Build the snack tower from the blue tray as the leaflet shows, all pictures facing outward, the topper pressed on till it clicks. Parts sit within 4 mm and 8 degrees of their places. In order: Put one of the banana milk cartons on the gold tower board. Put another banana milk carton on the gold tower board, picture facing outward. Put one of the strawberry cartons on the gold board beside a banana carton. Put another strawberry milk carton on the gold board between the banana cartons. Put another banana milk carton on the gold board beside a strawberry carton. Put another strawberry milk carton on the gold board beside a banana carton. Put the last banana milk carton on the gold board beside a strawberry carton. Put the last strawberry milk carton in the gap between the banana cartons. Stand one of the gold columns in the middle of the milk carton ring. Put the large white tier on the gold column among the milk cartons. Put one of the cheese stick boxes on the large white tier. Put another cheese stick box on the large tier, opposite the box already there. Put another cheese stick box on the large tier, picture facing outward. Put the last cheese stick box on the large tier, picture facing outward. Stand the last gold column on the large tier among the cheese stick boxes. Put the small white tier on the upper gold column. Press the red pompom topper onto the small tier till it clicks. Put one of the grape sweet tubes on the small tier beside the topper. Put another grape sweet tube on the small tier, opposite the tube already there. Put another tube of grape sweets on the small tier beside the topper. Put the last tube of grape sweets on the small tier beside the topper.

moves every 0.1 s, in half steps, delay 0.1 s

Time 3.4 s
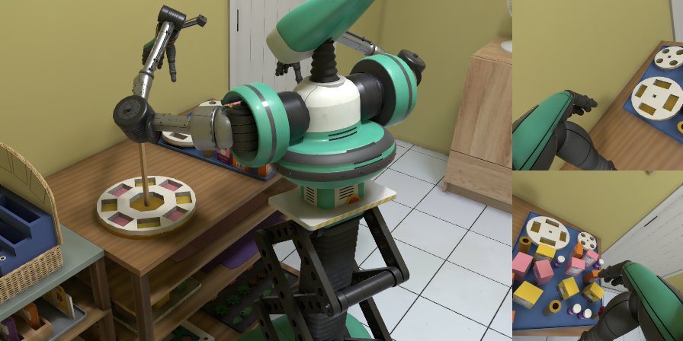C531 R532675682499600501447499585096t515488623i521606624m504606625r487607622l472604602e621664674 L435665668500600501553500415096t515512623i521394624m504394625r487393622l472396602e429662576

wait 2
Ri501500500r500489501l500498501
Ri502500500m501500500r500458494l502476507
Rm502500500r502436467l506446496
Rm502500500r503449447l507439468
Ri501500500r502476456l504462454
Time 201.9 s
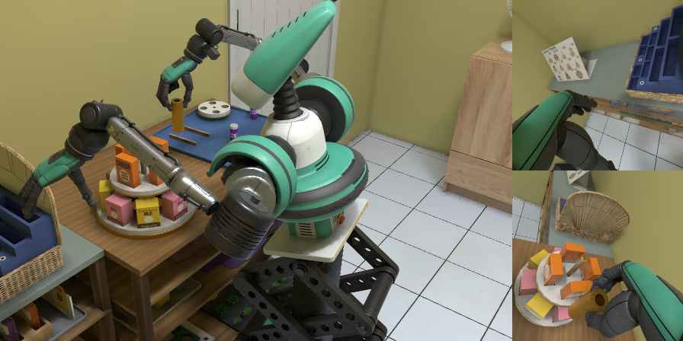C531 R447671621500600500405500467026t515527624i523568625m507568625r490543556l478542551e525658683 L404667491500600500599500515096t515512623i521394624m504394625r487393622l472396602e494648448

R427450443501514501500e419452444
R431460447501512501500e432462443
R438478452500512503500e446472449
R454502466
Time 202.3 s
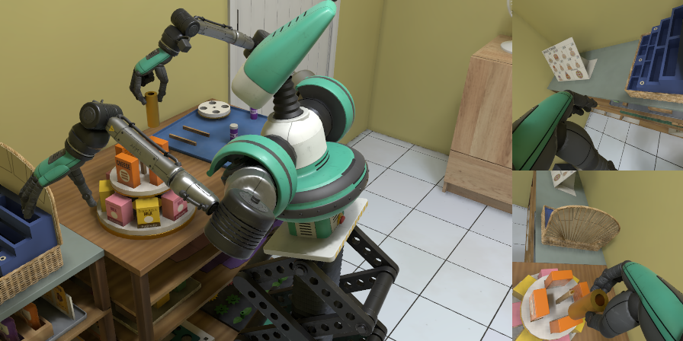C531 R432661609500600501403500476026t515527624i523568625m507568625r490543556l478542551e508649671 L404667490500600500599500515096t515512623i521394624m504394625r487393622l472396602e495648448

R472518482500504500500
R487518495500502500500
hold
hold
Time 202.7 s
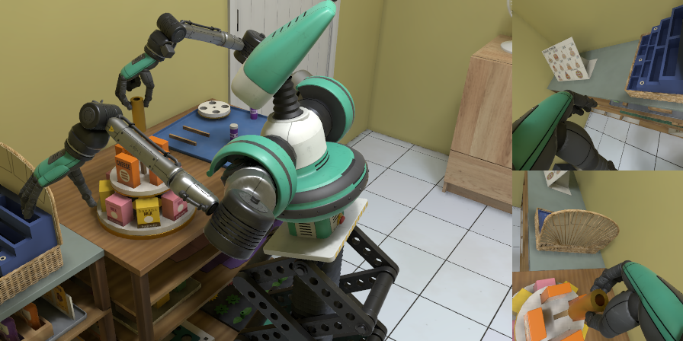C531 R425663604500600501402500480026t515527624i523568625m507568625r490543556l478542551e503648666 L404667490500600500599500515096t515512623i521394624m504394625r487393622l472396602e495648448

hold
hold
hold
R503500500496500501500
R506502500493500501500
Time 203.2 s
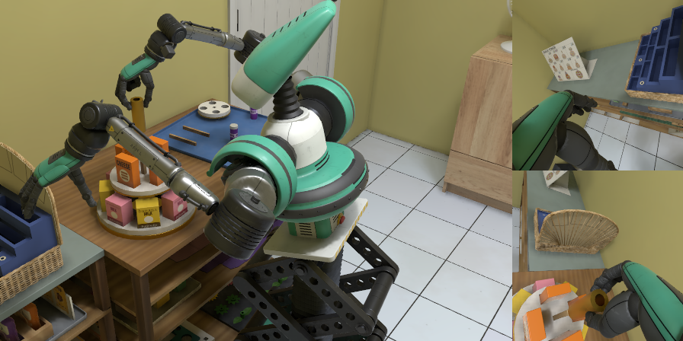C531 R425663604499600500402499480026t515527624i523568625m507568625r490543556l478542551e503648666 L404667490500600500599500515096t515512623i521394624m504394625r487393622l472396602e495648448

R506504500
R503508500
R500516500
R499522499
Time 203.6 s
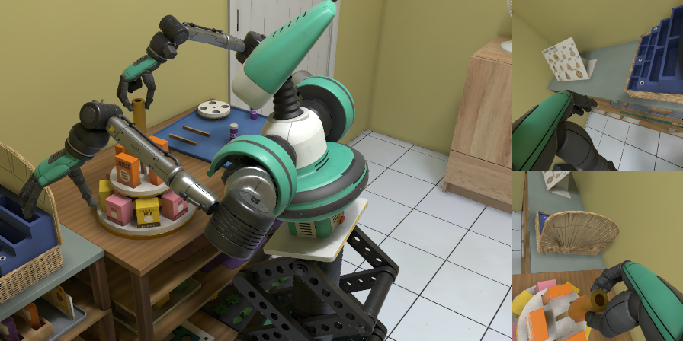C531 R426664604499600497402498480026t515527624i523568625m507568625r490543556l478542551e504649668 L404667491500600500599500515096t515512623i521394624m504394625r487393622l472396602e495648448

R500520500
R500514500
R501510501
R500508500
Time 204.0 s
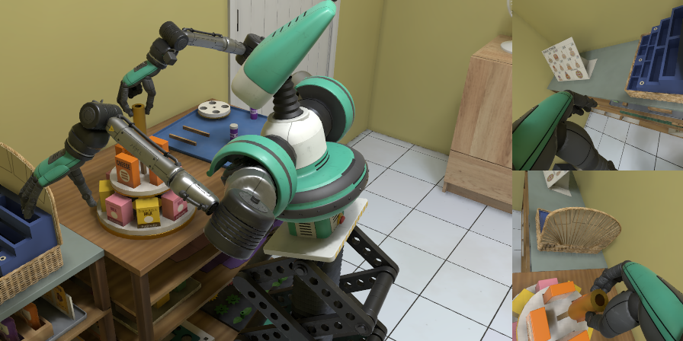C531 R425668604499600497402498480026t515527624i523568625m507568625r490543556l478542551e504651669 L404667491500600500599500515096t515512623i521394624m504394625r487393622l472396602e495648448

R500508500i500493498m499496499
R500508500
R500506500
hold
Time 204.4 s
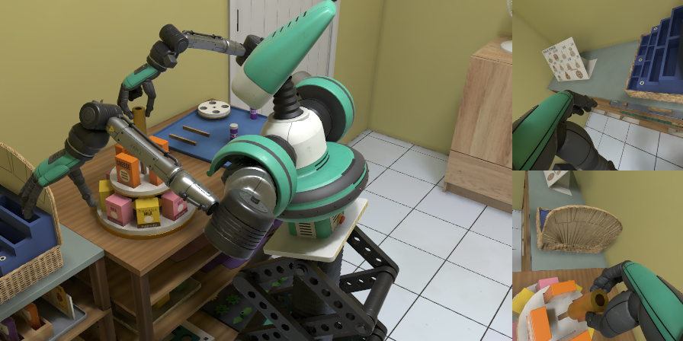C531 R425670604499600497402498480026t514527624i524568625m506567625r490543556l478542551e504652669 L404667490500600500599500515096t515512623i521394624m504394625r487393622l472396602e495648448

hold
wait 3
R503498500
hold
hold
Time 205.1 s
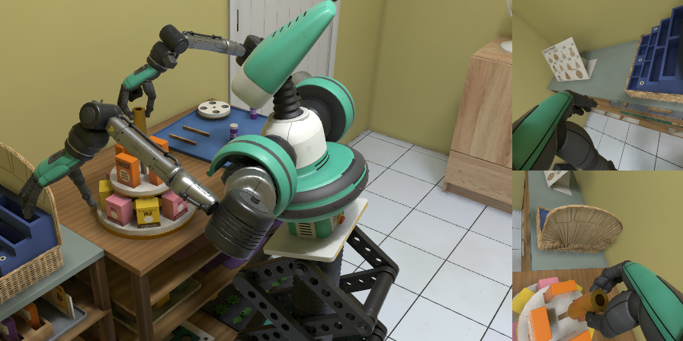C531 R425670604499600497402498480025t514527624i524568625m506567625r490543556l478542551e504652669 L404667491500600500599500515096t515512623i521394624m504394625r487393622l472396602e495648448

hold
R500514500
R500530500
R501550501e503520509
R503560500e504522510
